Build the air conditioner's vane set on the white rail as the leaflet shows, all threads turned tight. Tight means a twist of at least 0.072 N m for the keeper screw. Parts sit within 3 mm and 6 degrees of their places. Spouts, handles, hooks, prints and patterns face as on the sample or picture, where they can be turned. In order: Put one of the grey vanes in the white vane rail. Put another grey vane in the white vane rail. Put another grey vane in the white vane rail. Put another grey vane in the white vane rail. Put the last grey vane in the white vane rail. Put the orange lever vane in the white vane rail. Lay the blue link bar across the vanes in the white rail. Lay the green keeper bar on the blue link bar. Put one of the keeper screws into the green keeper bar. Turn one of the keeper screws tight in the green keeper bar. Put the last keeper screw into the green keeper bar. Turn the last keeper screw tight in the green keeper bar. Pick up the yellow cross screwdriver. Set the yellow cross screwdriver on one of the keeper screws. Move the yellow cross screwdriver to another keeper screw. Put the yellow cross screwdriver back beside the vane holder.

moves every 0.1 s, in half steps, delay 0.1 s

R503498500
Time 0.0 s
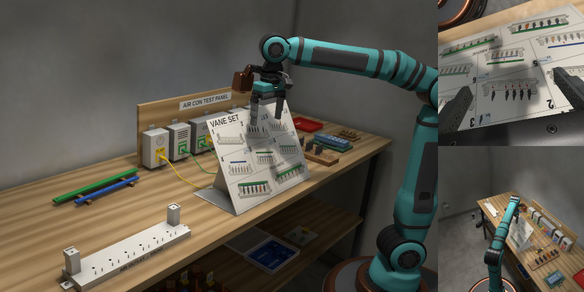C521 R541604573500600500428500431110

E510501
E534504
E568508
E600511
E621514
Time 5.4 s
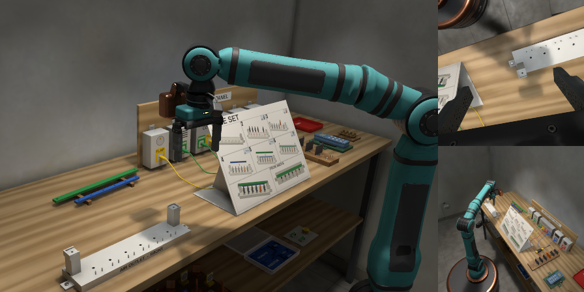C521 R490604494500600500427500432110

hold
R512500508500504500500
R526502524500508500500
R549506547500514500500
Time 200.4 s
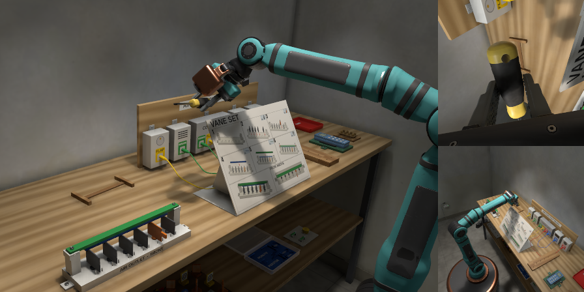C521 R484591560431571513562567460033

R416486381550462516500
R418486380552464516500
R417486379553464515500
R419488378554466515500
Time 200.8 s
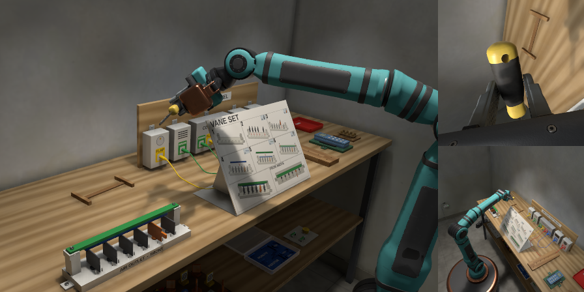C521 R469588539422560516561580499033

R419490377555468514500
R423492376554470514500
R423494374556472513500
R426498374558474512500
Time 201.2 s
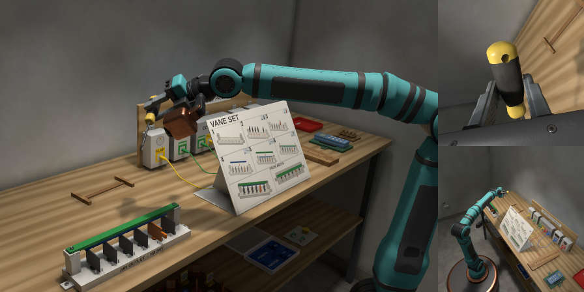C521 R454586518414548518551578537033

R428500373560476513500
R433502371560478513500
R436506370558480512500
R443512369559482511500
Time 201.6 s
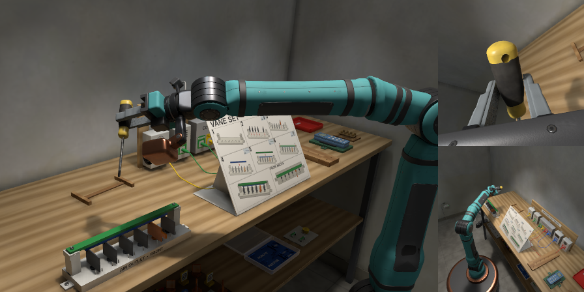C521 R441587495408534520538561570033

R447518368558486511500
R453524368558488512500
R456528371559490512500
R460530376555492510500
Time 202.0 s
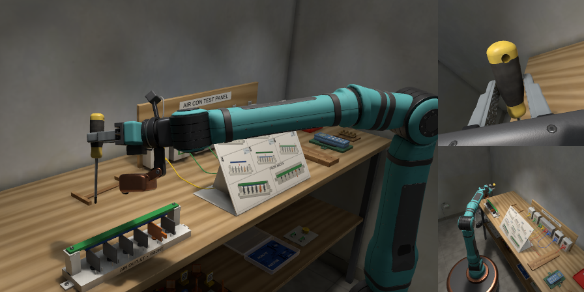C521 R430590471405521522528533590033

R464534385550494509500
R473540412539496507500
R484546442526496504500
R494546473513498503500
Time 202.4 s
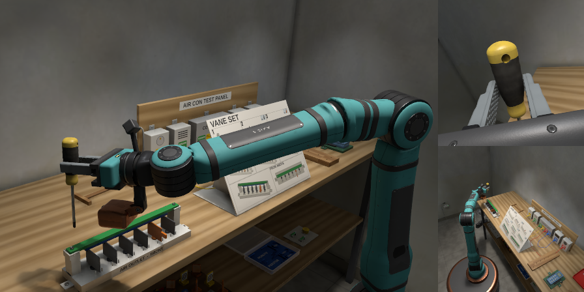C521 R423597450403508523523504597033

R500540492
R502526498
hold
hold
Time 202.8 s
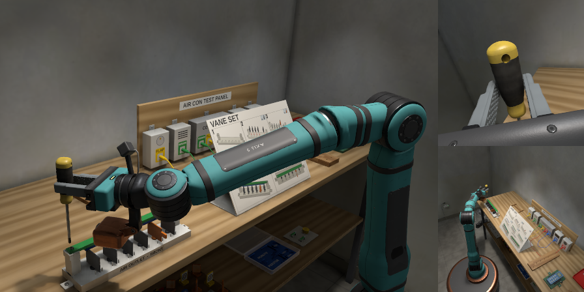C521 R422605447403506522522498598033

R504496501
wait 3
R504496501
R507496503
hold
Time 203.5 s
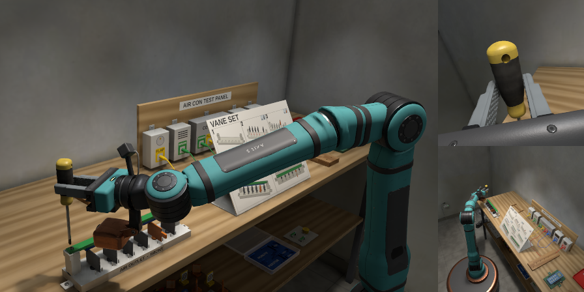C521 R422605447403506522522499598033

hold
hold
R502502500
R502506502502500500500
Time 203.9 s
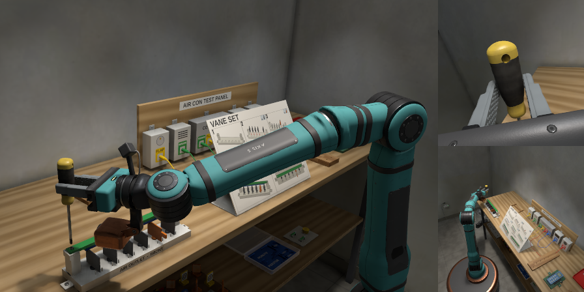C521 R422605447403506522522499598033

R502510502
R502508502
R502508500
R502506500
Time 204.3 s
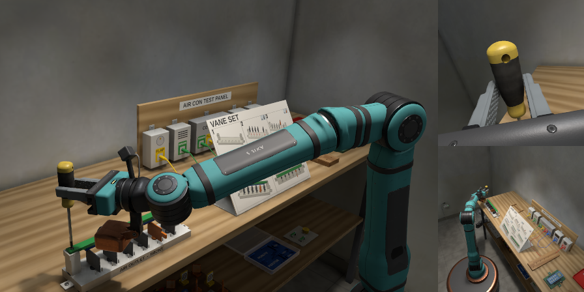C521 R422607448403506522522498598033

hold
R502506500
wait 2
R502500500
R502494500
